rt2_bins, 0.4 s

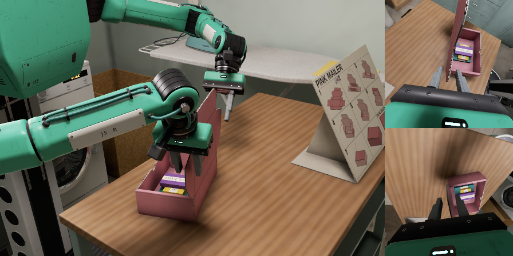R 628 -149 171, -8 30 -95, -99 -17 3, 34. L 579 131 167, 9 -63 -77, -98 -17 3, 34. Base. Camera 987 -801 633, -42 79 -44, 89 45 -5

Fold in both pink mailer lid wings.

0 128 128 128 128 128 128 248 128 128 128 128 128 128 243 128 128 128
